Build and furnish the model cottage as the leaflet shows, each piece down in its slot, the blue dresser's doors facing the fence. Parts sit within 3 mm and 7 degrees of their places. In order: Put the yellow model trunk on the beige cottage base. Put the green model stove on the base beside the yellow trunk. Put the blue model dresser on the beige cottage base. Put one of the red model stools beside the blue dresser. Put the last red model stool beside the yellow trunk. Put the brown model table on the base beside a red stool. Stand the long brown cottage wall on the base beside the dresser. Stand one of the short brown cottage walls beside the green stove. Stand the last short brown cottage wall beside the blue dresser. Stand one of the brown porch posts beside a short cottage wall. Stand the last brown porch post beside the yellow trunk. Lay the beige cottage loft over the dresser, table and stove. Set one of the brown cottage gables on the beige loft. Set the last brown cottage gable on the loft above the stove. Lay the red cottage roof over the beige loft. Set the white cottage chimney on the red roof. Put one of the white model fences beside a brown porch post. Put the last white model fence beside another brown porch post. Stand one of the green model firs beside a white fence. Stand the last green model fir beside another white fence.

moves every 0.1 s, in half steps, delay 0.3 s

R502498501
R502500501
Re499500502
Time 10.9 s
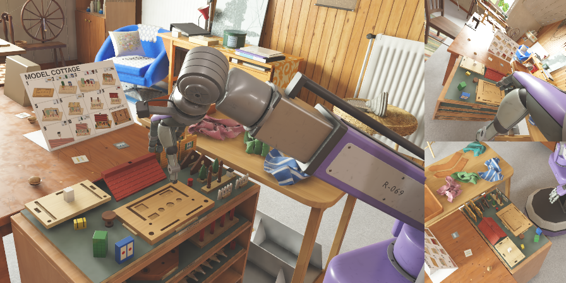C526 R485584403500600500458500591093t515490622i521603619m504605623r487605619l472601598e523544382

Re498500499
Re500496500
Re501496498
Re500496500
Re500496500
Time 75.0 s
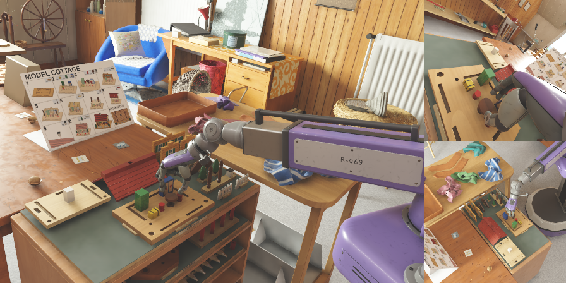C526 R486647479497600497402498518034t515522622i524572623m506571623r491531578l482532570e535593464

R489480621503528499500t500503499i499495499m500496499r500500499
R491482625503532499500t500501500i500499500m501499500
R491482625502534497500t500501500
R492480624502534497500i500501500
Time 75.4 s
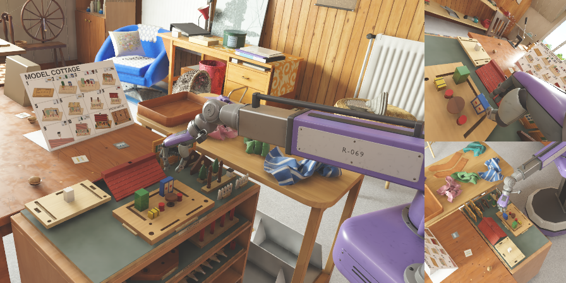C526 R484640497498600497404499529017t515531622i524563623m506563623r491531578l482532570e532587477

R490480624504532498500
R490482620503530499500
R490484610503524499500
R493486598503518499500
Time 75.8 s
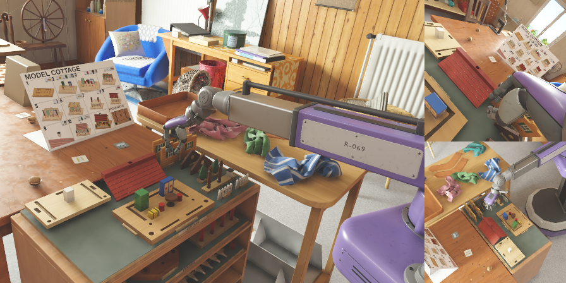C526 R482636522499600498413500549014t515533622i524562623m507562623r491531578l482532570e526584494

R494498576503512499500
R497510557
R501510530
R502504511
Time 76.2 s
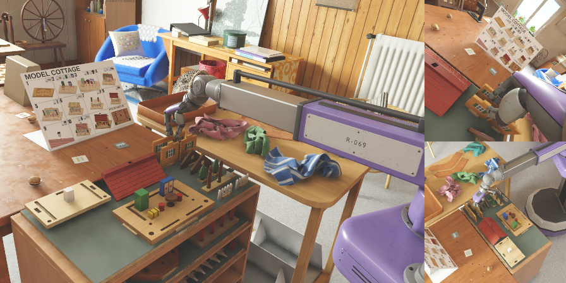C526 R480633544500600499422500563014t515533622i524562623m507562623r491531578l482532570e521581511

hold
hold
hold
B504500500
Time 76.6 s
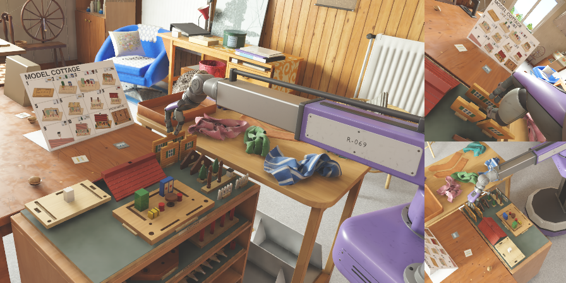C526 R479635552500600500424500565014t515533622i524562623m507562623r491531578l482532570e520583518

B514499500
B525497500
B529496500
B524497500
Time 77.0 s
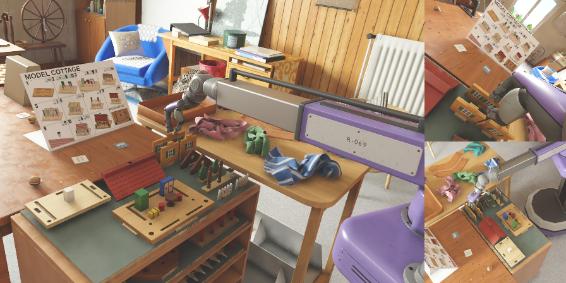C526 R479635553500600500424500565014t515533622i524562623m507562623r491531578l482532570e519583518

hold
hold
hold
hold
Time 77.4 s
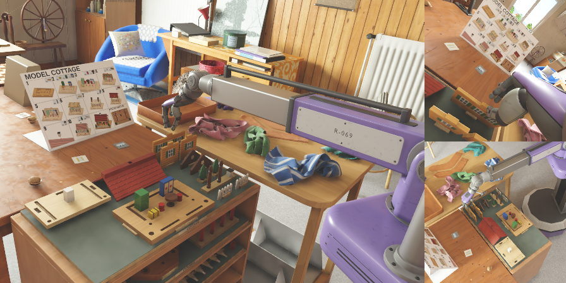C526 R475636564500600500424500565014t515533622i524562623m507562623r491531578l482532570e516583528

hold
hold
hold
R503506499
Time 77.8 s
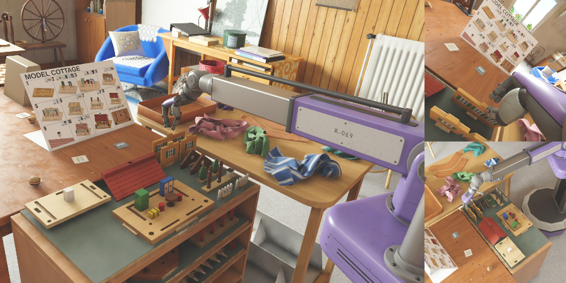C526 R476635563500600500424500565014t515533622i524562623m507562623r491531578l482532570e516583528

R501514498
R501514498
hold
hold
hold
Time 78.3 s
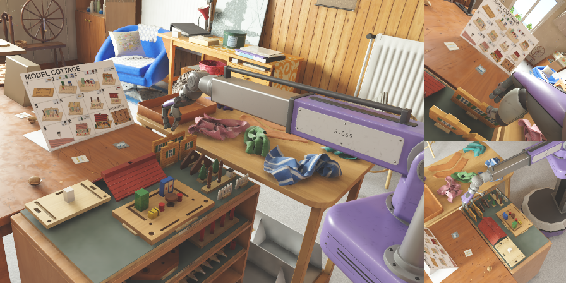C526 R476637563500600500424500565014t515533622i524562623m507562623r491531578l482532570e516584528

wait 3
R503502499500502500500
R504508498
R504518498
R503526499
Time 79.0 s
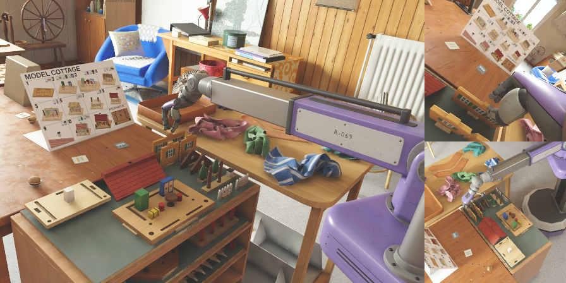C526 R475638563500600500424500565014t515533622i524562623m507562623r491531578l482532570e516585528

R503532499
R503532499
R507522493
R512510489
